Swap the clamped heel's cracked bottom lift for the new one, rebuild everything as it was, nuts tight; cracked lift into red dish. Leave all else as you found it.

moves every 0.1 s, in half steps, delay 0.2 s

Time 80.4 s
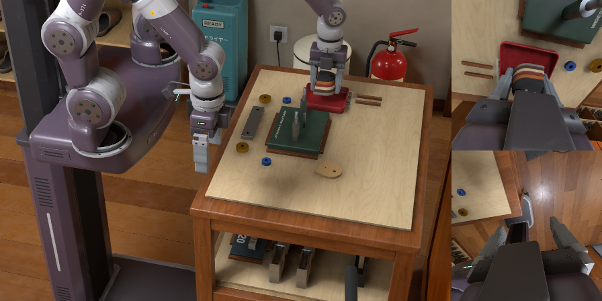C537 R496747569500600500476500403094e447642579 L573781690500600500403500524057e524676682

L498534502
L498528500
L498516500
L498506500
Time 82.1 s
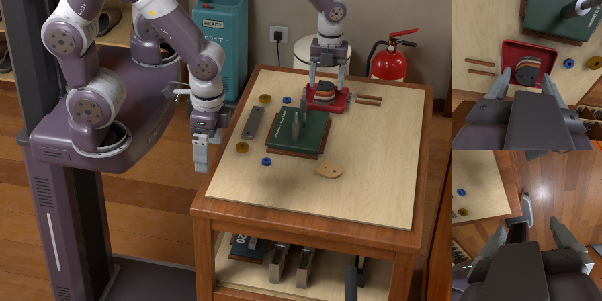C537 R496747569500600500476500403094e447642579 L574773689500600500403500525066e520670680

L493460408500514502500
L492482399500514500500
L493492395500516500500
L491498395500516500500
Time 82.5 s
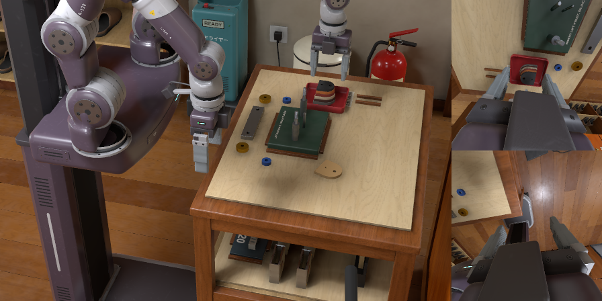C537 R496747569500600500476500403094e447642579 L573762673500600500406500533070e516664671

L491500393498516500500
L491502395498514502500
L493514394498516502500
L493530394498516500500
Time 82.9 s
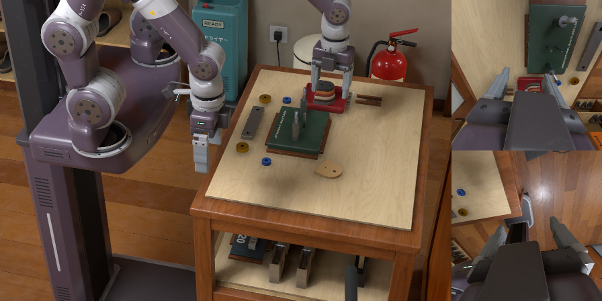C537 R496747569500600500476500403094e447642579 L571762651500600501410500543070e516665660

L493550395498516500500
L491564395500514500500
L492562399500514500500
L492550410498514500500
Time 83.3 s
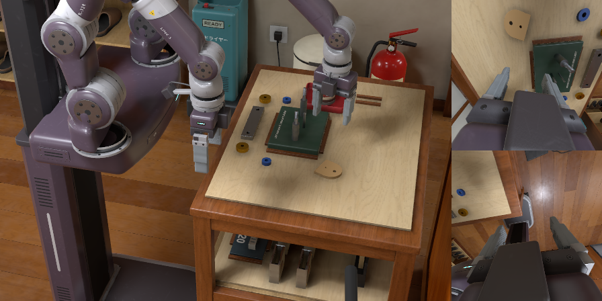C537 R496747569500600500476500403094e447642579 L570770629500600501415499553070e519673647

L494534434496510497500
L495522459498506498500
L497510481
hold
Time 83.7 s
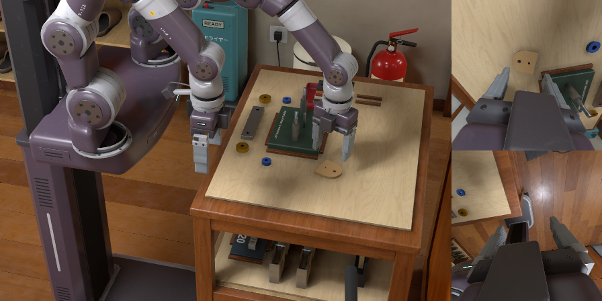C537 R496747569500600500476500403094e446642579 L569779612500600501420500560070e520682638

L498500500498500500500
hold
L498500502
L500508502500496500500
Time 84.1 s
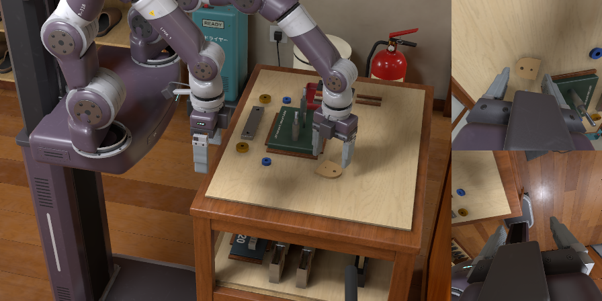C537 R496747569500600500476500403094e447642579 L569780610500600500420500561070e520682638

L498520500500492500500
L498536500
L498542500
L500534502
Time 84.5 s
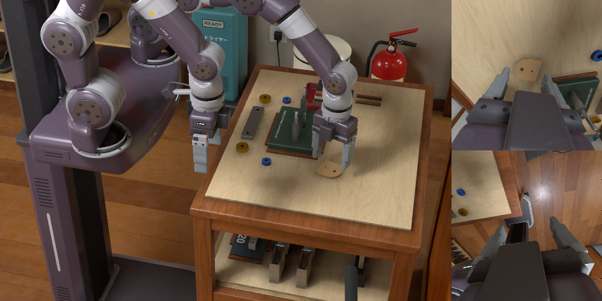C537 R496747569500600500476500403094e447642579 L569784610500600500418500558070e521685637

L500518502
L498508502
hold
hold
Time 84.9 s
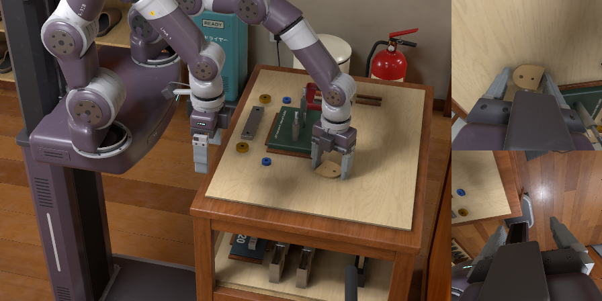C537 R496747569500600500476500403094e447642579 L569790610500600500418500558069e522689636

hold
L498500502500500500460
L498500502500500500460
L498500502500500502460
L498500500500500502490
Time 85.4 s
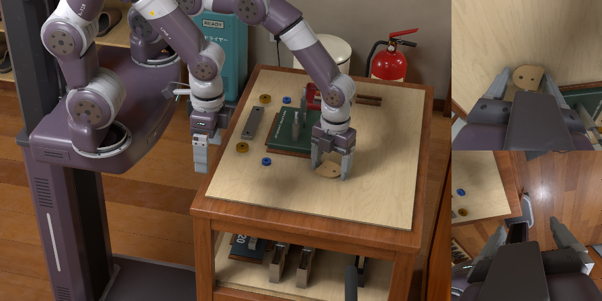C537 R496747569500600500476500403094e447642579 L569790610501600500418500558057e522688636

L498500502500500500490
L498500502500500500490
hold
hold
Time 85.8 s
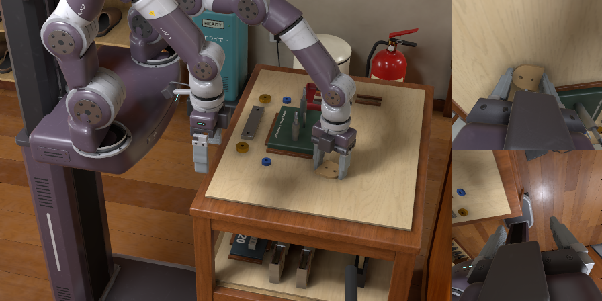C537 R496747569500600500476500403094e447642579 L569790610500600500418500558057e522689636

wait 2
L498482500
L498462502
L497432504
L494412511500498500500
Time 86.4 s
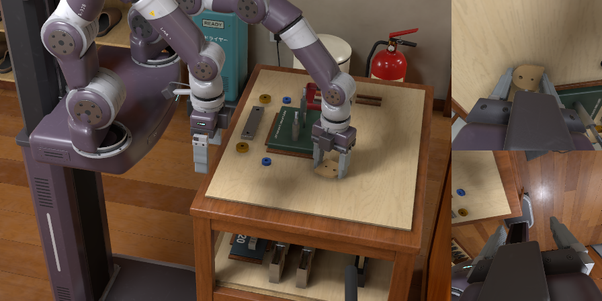C537 R496747569500600500476500403094e447642579 L569787610500600500418500558057e522686637

L486400534500490500500
L476402563500484500500
L463424589502478502500
L456452606502474502500
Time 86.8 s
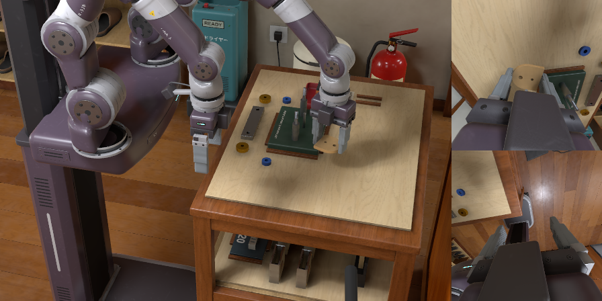C537 R496747569500600500476500403094e447642579 L566768617501600499415501552057e515671643

L455476614502470502500
L454492612502470502500
L458502599502476500500
L467510580502480500500
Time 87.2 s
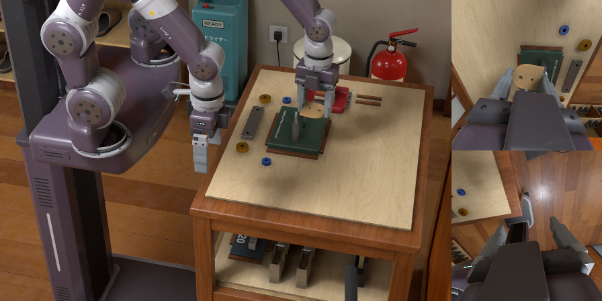C537 R496747569500600500476500403094e447642578 L558762637500600499407500537057e509661653

L480528549502488500500
L490544525502494500500
L497540508
L498524502
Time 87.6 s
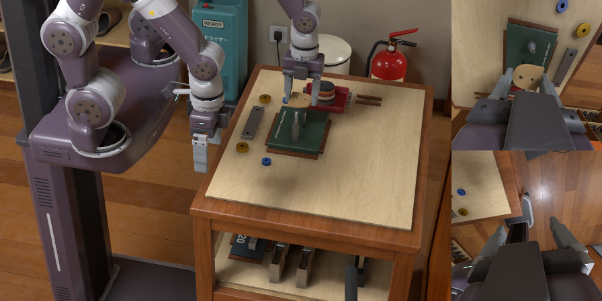C537 R496747569500600500475500403094e447642578 L553767651500600500403500525057e507659661

L498510500
hold
hold
hold
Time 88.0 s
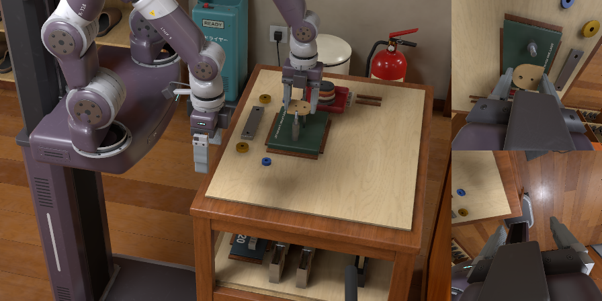C537 R496747569500600500476500403094e447642579 L553771651500600500403500525057e509661661

L498504500
L498512500
L498514500
L498510502
L498504502
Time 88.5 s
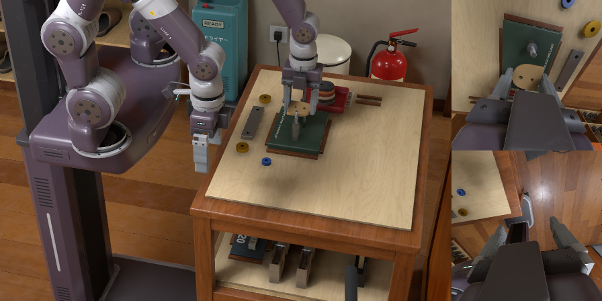C537 R496747569500600500476500403094e447642578 L553772651500600500403500525057e509662661

hold
hold
hold
L500506500
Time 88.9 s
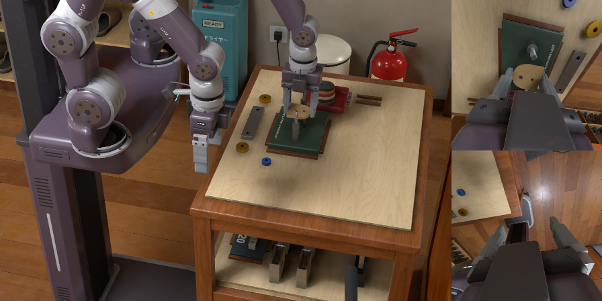C537 R496747569500600500476500403094e447642578 L553774651500600500403500525057e510662660

L498516500
L498526500
L498532500
L498534500
L498532500
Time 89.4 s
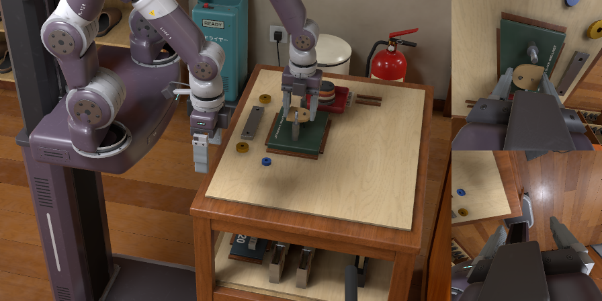C537 R496747569500600500476500403094e447642579 L553778651500600500403500525057e513666660

L498522500
L498512500
L498504500
hold
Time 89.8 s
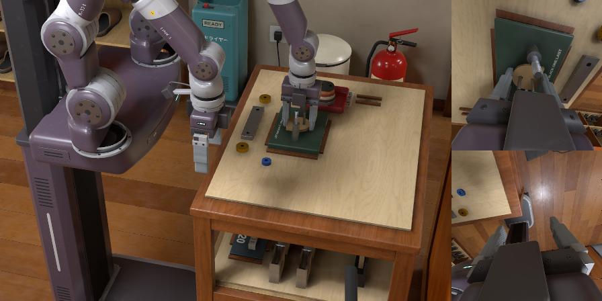C537 R496747569500600500476500403094e447642579 L553784651500600500403500525057e515669659

hold
L498500502500500500513
L498496502
L502484500
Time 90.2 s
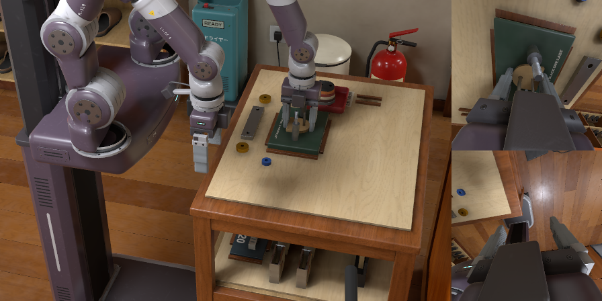C537 R496747569500600500476500403094e447642579 L553785651500600500403500525057e515669659

L500468500
L498442500
L498420500
L501414506500500502500
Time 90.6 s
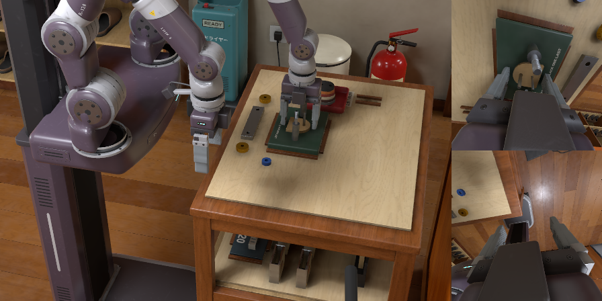C537 R496747569500600500476500403094e447642578 L553782651500600500403500525070e514667659

L509422518
L521448544
L536474569500500500496
L546492589
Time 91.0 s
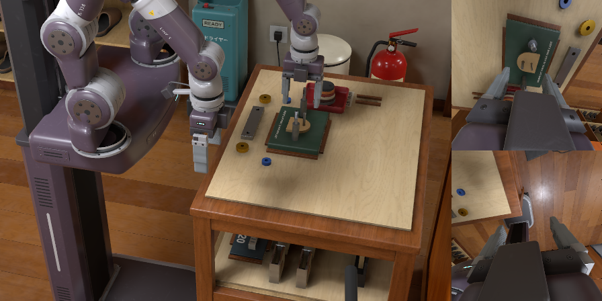C537 R496747569500600500476500403094e447642578 L553765652500600500403500525070e506658662

L551502597
L552522602
L551542599
L545552586
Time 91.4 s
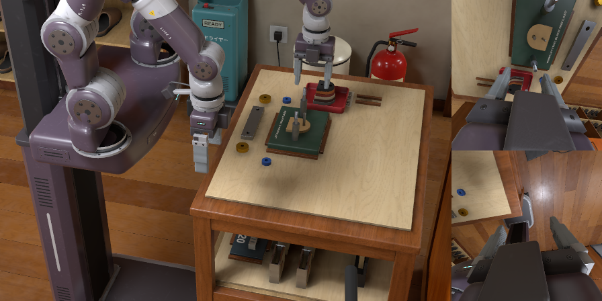C537 R496747569500600500476500403094e447642578 L564762672500600499403500525066e513662673

L537552573
L521542544
L507526519
L501510504
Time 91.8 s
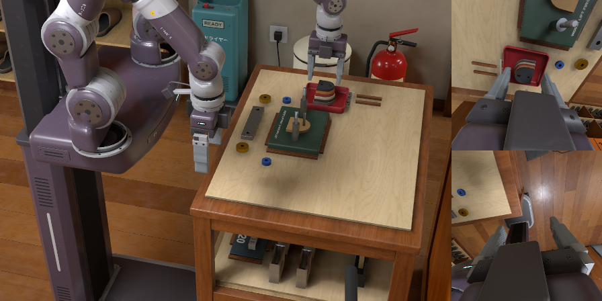C537 R496747569500600500476500403094e447642579 L572772688499600499403499525066e520670680

hold
hold
hold
L498512500500498500500
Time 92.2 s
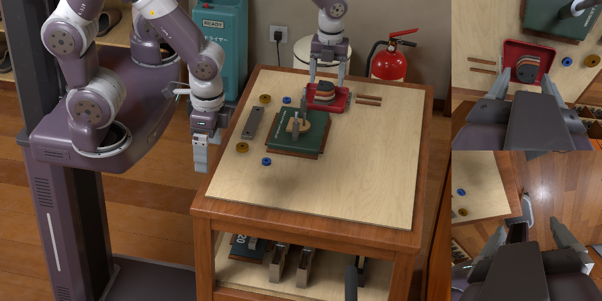C537 R496747569500600500476500403094e447642579 L574775690500600500403500525066e522673682

L498526500
L498540500
L498546500
L498540500
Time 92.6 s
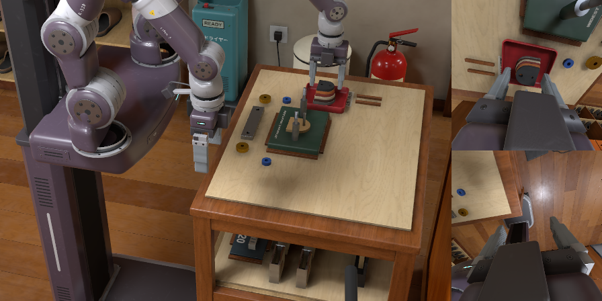C537 R496747569500600500476500403094e447642578 L574779690500600500403500524066e524676682

L498524500
hold
L498500500
hold
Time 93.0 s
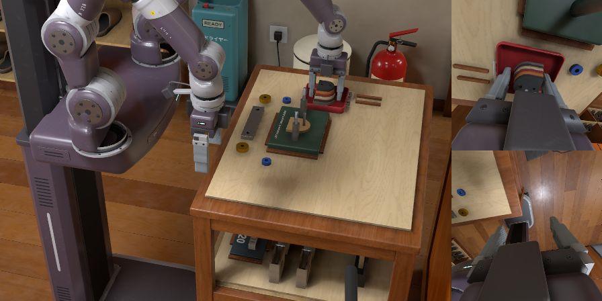C537 R496747569500600500476500403094e447642579 L574787690500600500403500524066e526680682

L498498500500500500460
L498498500500500500460
L498498500500500500460
L498498500500500500490
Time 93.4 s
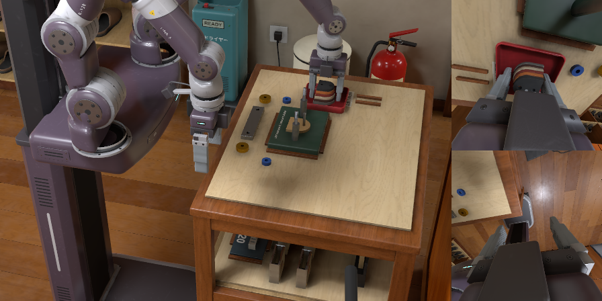C537 R496747569500600500476500403094e447642579 L574787690500600500403500524054e526680682

L498498500500500500490
L498498500500500500490
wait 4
L498488498
L498474498
L498448498
L495428493
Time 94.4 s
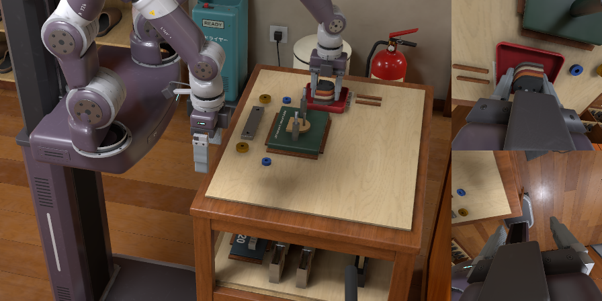C537 R496747569500600500476500403094e447642579 L574785690500600500403500524054e525679682

L487418480
L478416462
L465426438
L456444420
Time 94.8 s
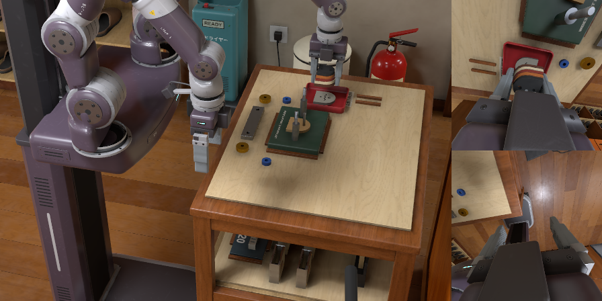C537 R496747569500600500476500403094e447642579 L572769686500600500403500524054e518668679

L450466411
L448484409
L448494409
L451498413
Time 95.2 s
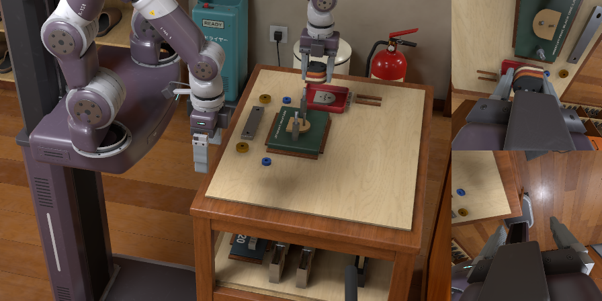C537 R496747569500600500476500403094e447642578 L562761668500600500403500524054e509659670

L459504427500502500500
L467512444
L479528466
L490542484
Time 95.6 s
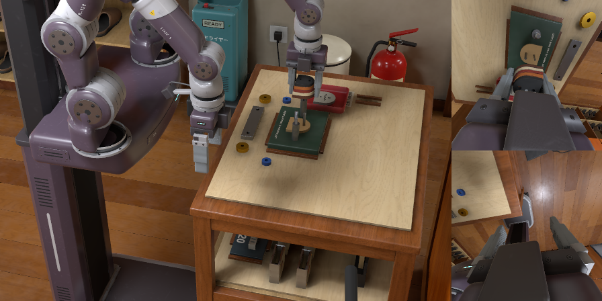C537 R496747569500600500476500403094e447642578 L554763653500600501403500525054e505657662

L496540497
L498524500
L498510500
hold
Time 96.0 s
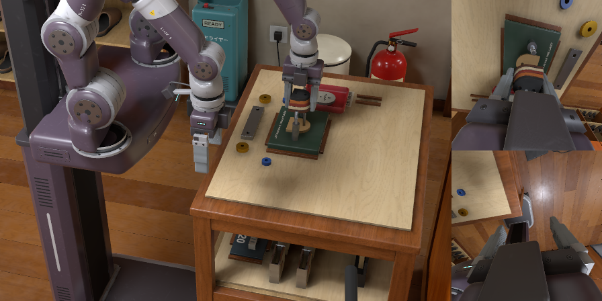C537 R496747569500600500476500403094e447642579 L553770651500600500403500525054e508661661

hold
hold
L498506502
L498512502
L498514502
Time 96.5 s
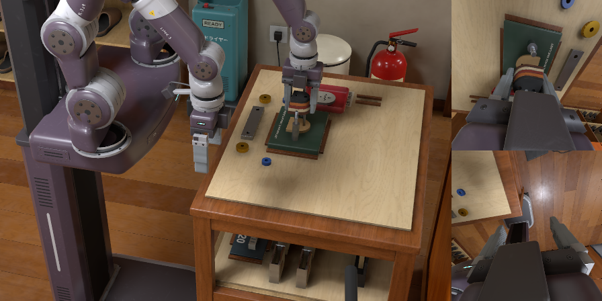C537 R496747569500600500476500403094e447642578 L553771651500600500403500525054e509661661

L498510500
L498504500
hold
hold
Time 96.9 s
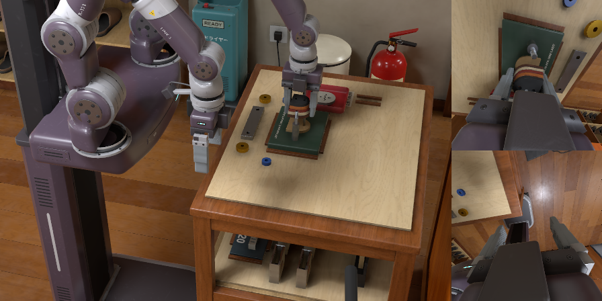C537 R496747569500600500476500403094e447642578 L553774651500600500403500525054e510662660

L498508502
L498520502
L498532502
L500536502
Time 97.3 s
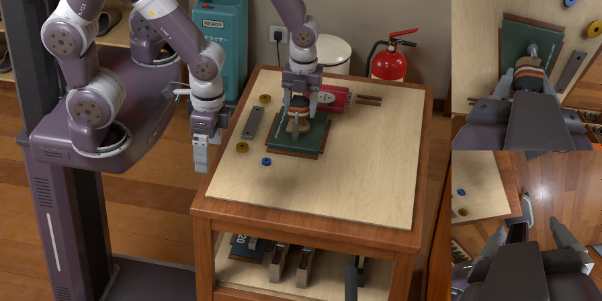C537 R496747569500600500476500403094e447642578 L553775651500600500403500525054e511664660

L498530502
L498518502
hold
hold
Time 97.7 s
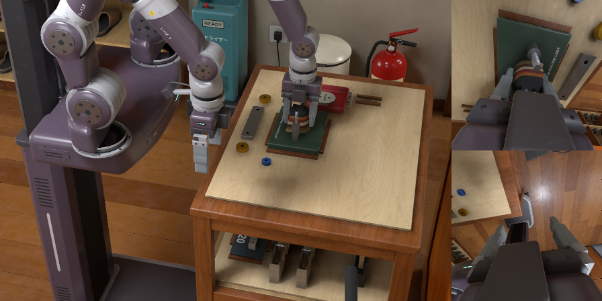C537 R496747569500600500476500403094e447642578 L553782651500600500403500525054e514668659

hold
L500500500500500500512
L500496500
L500480502
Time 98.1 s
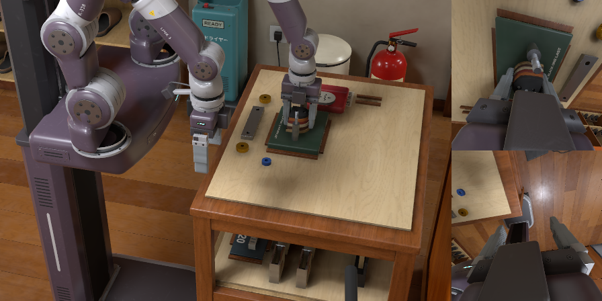C537 R496747569500600500476500403094e447642578 L553783651500600500403500525059e514668659

L498460502
L494438501
L488430502
L466446511
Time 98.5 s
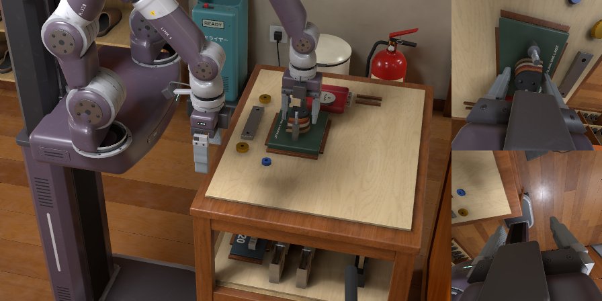C537 R496747569500600500476500403094e447642579 L552775651500600500403500525066e511663660

L440472521500500502482
L412502532
L395522538
L397542536
